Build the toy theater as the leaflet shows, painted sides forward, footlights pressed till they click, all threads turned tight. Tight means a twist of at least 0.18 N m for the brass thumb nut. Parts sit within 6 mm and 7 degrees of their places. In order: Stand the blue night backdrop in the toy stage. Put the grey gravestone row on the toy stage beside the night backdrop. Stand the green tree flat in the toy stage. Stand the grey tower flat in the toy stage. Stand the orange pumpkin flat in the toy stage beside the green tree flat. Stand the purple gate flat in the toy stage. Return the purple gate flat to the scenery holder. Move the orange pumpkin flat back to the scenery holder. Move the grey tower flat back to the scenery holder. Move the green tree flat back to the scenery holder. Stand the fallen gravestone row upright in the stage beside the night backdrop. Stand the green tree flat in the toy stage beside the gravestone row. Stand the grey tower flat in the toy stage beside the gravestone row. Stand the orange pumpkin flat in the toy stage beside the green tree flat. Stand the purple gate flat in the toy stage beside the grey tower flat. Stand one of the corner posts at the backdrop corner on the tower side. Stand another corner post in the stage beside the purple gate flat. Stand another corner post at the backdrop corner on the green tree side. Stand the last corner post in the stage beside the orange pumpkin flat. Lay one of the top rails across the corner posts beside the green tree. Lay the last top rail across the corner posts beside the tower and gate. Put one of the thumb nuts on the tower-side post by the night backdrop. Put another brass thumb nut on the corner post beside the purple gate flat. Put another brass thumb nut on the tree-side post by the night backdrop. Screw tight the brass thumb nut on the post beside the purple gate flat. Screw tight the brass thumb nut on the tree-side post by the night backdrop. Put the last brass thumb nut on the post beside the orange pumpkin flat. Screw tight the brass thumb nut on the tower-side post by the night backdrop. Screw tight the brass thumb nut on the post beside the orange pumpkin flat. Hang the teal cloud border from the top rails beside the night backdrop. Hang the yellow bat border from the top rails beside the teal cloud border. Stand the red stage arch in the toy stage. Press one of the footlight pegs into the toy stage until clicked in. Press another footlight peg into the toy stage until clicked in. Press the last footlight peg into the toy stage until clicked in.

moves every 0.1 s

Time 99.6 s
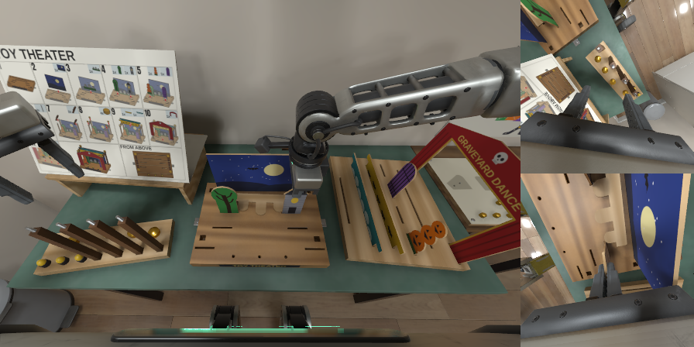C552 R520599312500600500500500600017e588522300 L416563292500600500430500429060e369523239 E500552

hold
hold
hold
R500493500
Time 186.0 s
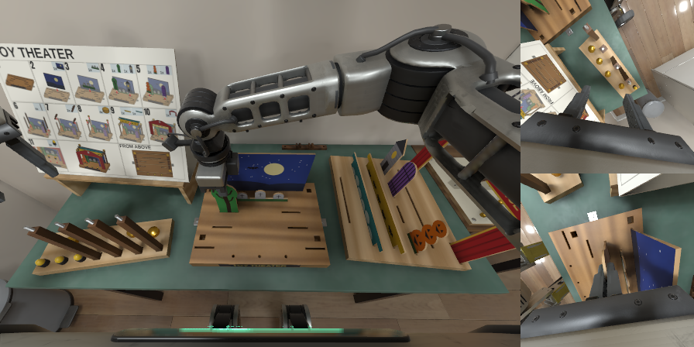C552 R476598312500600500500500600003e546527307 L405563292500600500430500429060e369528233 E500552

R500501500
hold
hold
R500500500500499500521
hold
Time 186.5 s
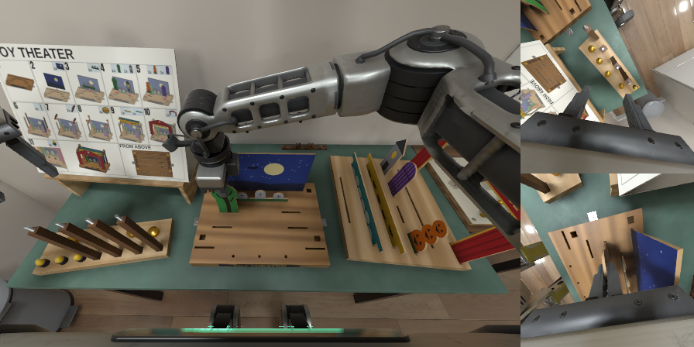C552 R476599312500600500500500600017e546527307 L405563292500600500430500429060e369528233 E500552

R500500500500500500500
hold
R500496500e500495500
R500487500e500490500
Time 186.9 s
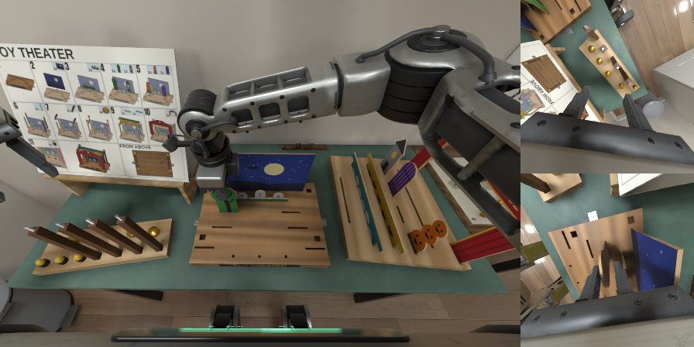C552 R476598312500600500500500600024e546527307 L405564293500600500430500429060e369528233 E500552

R504477501500502500500e506485500
R513467505500505500500
R524463508500509500506
R535466511500513500500
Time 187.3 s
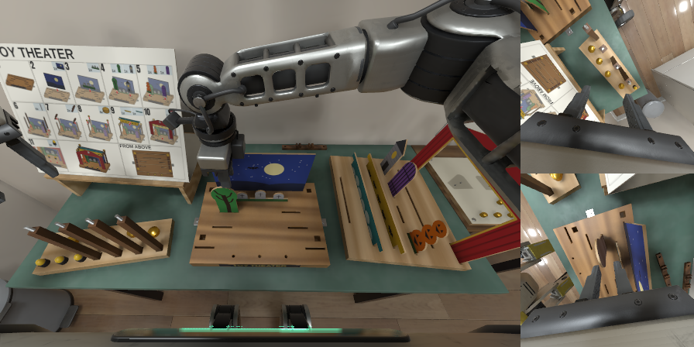C552 R482585314500600500507500600030e553519307 L405563292500600500430500429060e369528233 E500552

R543473513500516500500
R547480515500517500500
R549486516499518500500
R550489516499519499500
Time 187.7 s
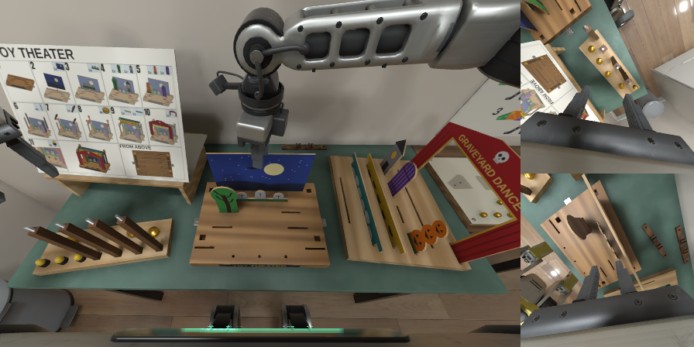C552 R501576320500600500532500595030e572514304 L405563293500600500430500429060e369528233 E500552

R550492516500519499500
R550495516500519500500
R551497517500519500500
R551498517500519499500e532498482
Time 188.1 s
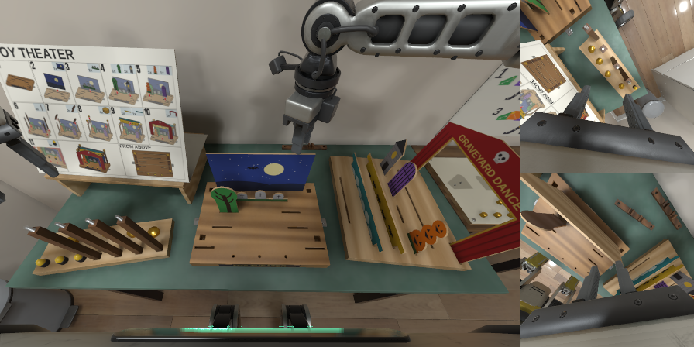C552 R523573327499600500558500582030e589514298 L405564292500600500430500429060e369528233 E500552

R551500516500519499500
R551501516500519500500
R551502517500519500500
R551503517500519499500 L500500500
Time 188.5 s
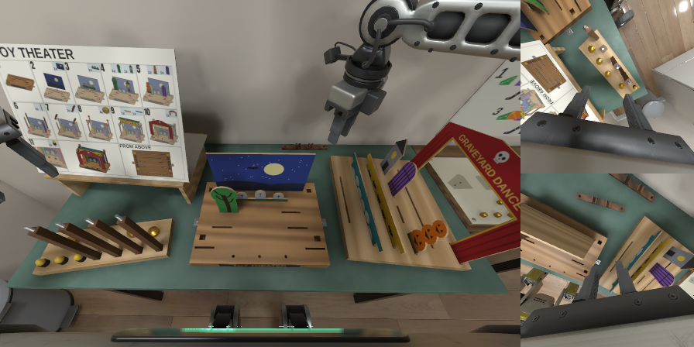C552 R545573335499600500579501562030e602514289 L405563292500600500430500429060e369528233 E500552

R551505517500519499500
R550506516500519500500
R550507516500519500500
R550508516500519499500e511503488
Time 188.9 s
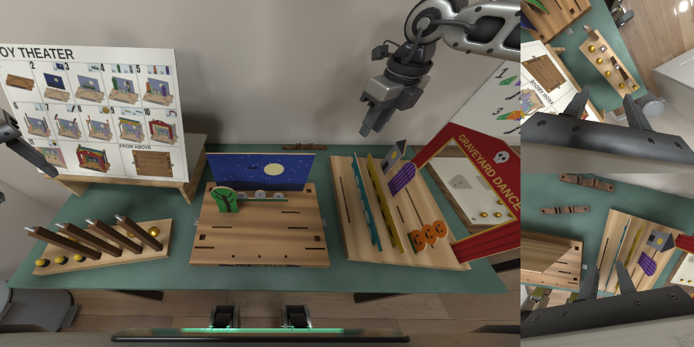C552 R567576342499600500593501537030e609517283 L405563292500600500430500429060e369528233 E500552

R550510516500519499500e507504493
R550510517501518500500e505505496
R549513516500518500500e503506497
R547516515500517499500
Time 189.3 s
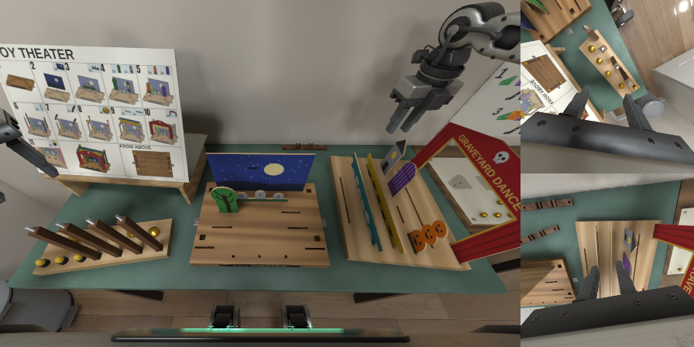C552 R589581349499600500600501510030e612520281 L405564292500600500430500429060e369528233 E500552

R539517513500515499500
R527516509501511499500
R516513506501506500500
R507509503
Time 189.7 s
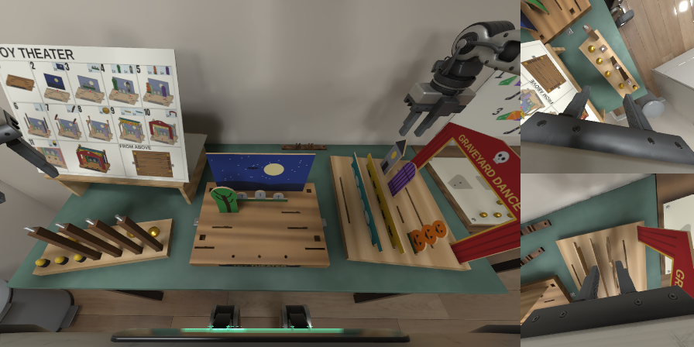C552 R602587353500600500600500493030e611523282 L405564292500600500430500429060e369528233 E500552

R502505501
hold
hold
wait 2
R500500500500501500500
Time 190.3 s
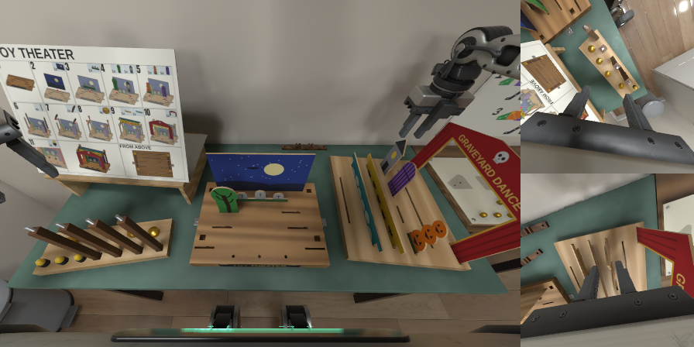C552 R602589353500600500600500493030e611524282 L405564292500600500430500429060e369528233 E500552

hold
hold
R500508500
R500516500
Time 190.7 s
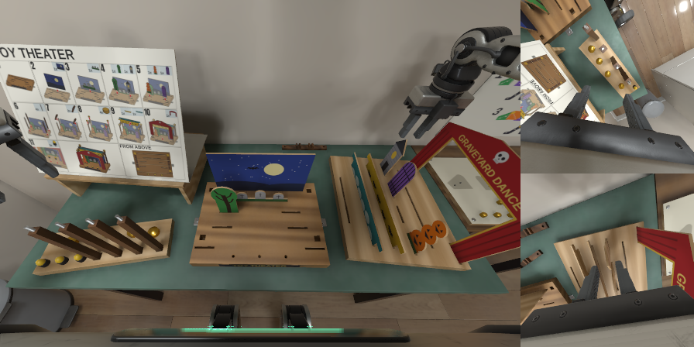C552 R602590354500600500600500492030e611524282 L405564292500600500430500429060e369528233 E500552

R500521500
R500521500
R500518499
R500513500
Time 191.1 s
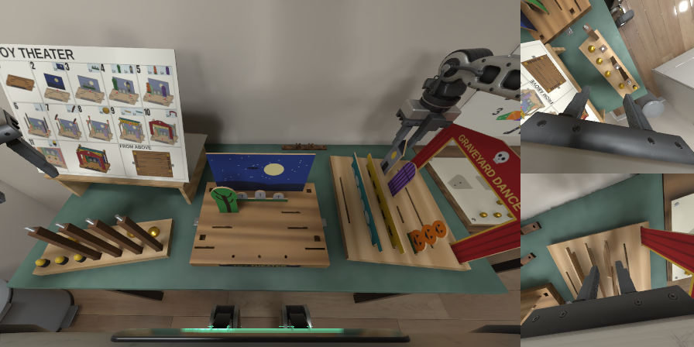C552 R602599353500600500600500492030e610528283 L405564292500600500430500429060e369528233 E500552

R500507500
hold
hold
R500500500500500500470
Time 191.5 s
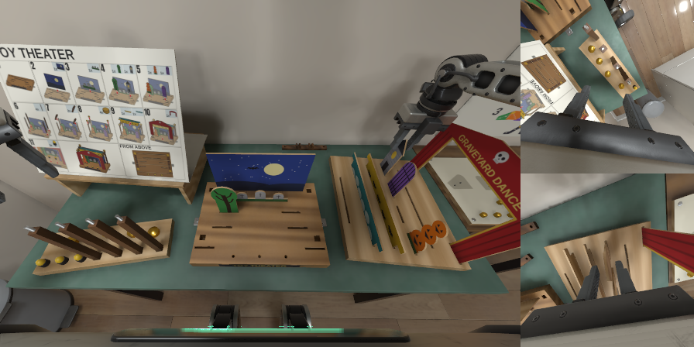C552 R602600353500600500600500492030e610528283 L405564292500600500430500429060e369528233 E500552

hold
hold
hold
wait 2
R500492500
